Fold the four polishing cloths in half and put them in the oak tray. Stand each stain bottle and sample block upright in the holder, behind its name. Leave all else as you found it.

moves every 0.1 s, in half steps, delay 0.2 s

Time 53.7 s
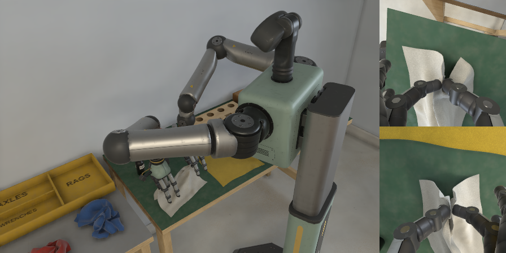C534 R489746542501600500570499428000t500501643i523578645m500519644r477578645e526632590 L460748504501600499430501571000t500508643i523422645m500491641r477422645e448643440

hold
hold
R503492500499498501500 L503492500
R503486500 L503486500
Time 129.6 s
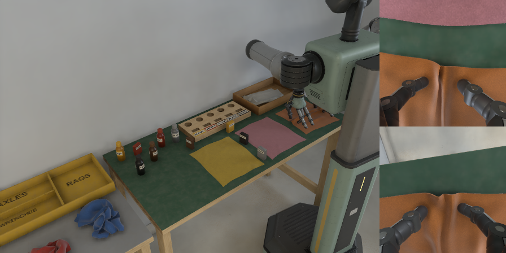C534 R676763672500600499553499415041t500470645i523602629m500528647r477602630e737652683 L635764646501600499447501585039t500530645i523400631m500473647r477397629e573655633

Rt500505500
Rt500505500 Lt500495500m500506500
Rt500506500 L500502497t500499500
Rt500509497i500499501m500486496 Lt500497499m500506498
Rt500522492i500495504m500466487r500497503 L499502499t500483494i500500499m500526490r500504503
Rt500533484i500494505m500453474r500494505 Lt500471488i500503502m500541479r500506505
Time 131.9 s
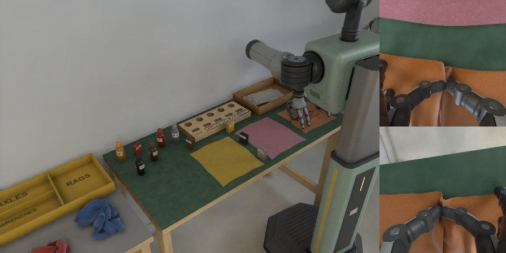C534 R676763672500600499553499415000t500490643i523577645m500504641r477587641e737652683 L635765646501600499447501584000t500513643i523419644m500497640r477422645e573655633

Li500502501
hold
L499502496i500501500
R501500496 L499500496
R501496496 L500496497
R500490497 L500490497501500501500
R499486496m500467476 L500484497
R499480496t500525484m500467475 L500480497m500532477
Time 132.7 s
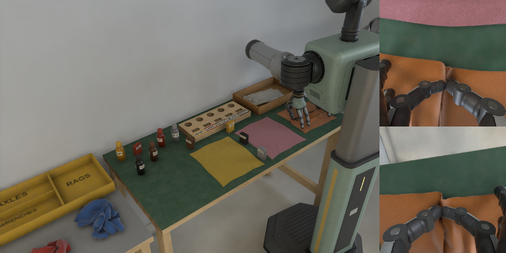C534 R676763672500600499553499415000t500491643i523577645m500504641r477587641e738652683 L635764646501600499447501584000t500513643i523422645m500497641r477423645e572655633

R499478499t500524485 L500478497
R499478499 L500476497
R497478497503500500500 L499478499
R499476499t500525484m500466474 L500478497
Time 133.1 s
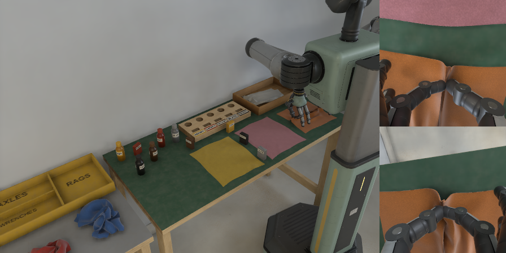C534 R676759672500600499553499415000t500494641i523577645m500504642r477587641e739651683 L635760646500600499447501585000t500513643i523422645m500497641r477423645e572652633

R500478497m500465474 L500478497503500500500
R500480497t500496503i500525484m500506505r500516488 L500480497
Rt500499503m500503505 L499488496500500500500t500471483
Rm500501503
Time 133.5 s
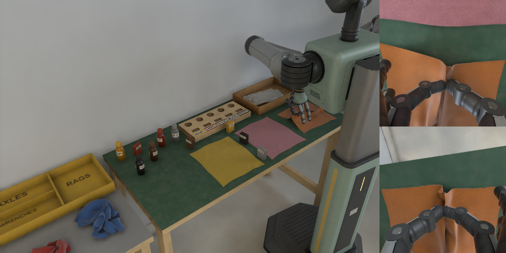C534 R676755672500600500553500415000t500493642i523577645m500504642r477587641e740648682 L635756646500600500447500585000t500513643i523422645m500497641r477423645e571649633

Rt500503501m500497501 L499500499
Rt500511495i500501500m500482491r500499500 L500498497
R500498497t500523486i500495504m500466477r500496504
Rt500521488i500494505m500469480r500494505
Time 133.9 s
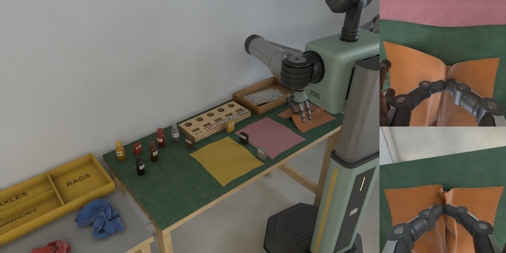C534 R676753672500600500553500415000t500491645i523601630m500507647r477602630e740648682 L635754646500600500447500585000t500513643i523422645m500497641r477423645e571649633

Rt500514493i500494505m500479489r500494505
Rt500509495i500495504m500485492r500494504 L499500499
Rt500502497i500498501m500493495r500498501
Rt500489499i500504497m500509499r500505496
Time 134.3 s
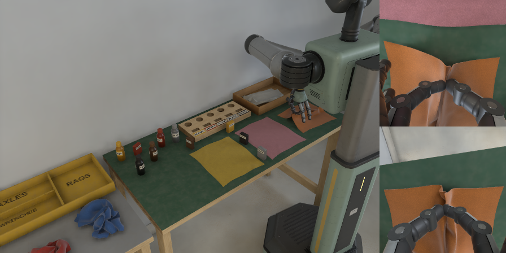C534 R677753672500600500553500415000t500494644i523597634m500505646r477597634e740648682 L635754646500600500447500585000t500513643i523422645m500497641r477423645e571649633

Rt500479500i500508493m500521501r500509493
Rt500479501m500522502
Rt500485501i500504496m500515502
Rt500493500
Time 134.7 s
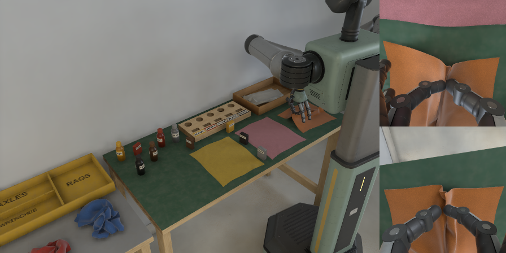C534 R676753672500600500553500415009t500486644i523598633m500512645r477598633e740648682 L635754646500600500447500585000t500513643i523422645m500497641r477423645e571649633

Rt500498500m500501500r500501499
hold
Rt500501500
hold
Rm500499500
R499500496
R497504494500502500500
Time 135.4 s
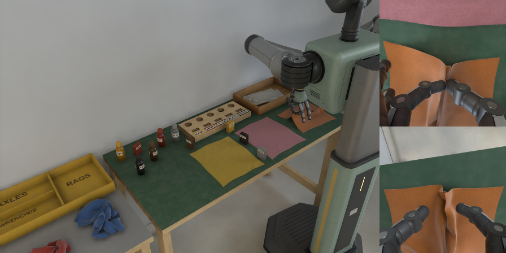C534 R676753672500600500553500415037t500472644i523602629m500526647r477603629e740648682 L635754646500600500447500585000t500513643i523422645m500497641r477423645e571649633

R496506493500504500500
R497508491
R497510491499502499500
R497512494499502499500
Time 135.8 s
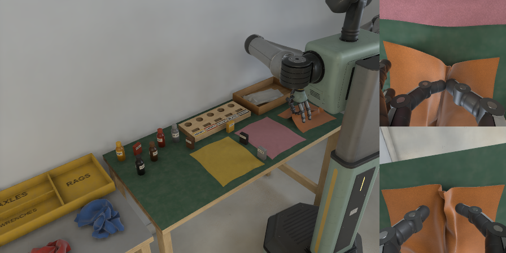C534 R676755671500600500552500414036t500472644i523602629m500525647r477603629e739648682 L635754646500600500447500585000t500513643i523422645m500497641r477423645e571649633

R499512496500502500500
R501512496
R500512497
R499514499
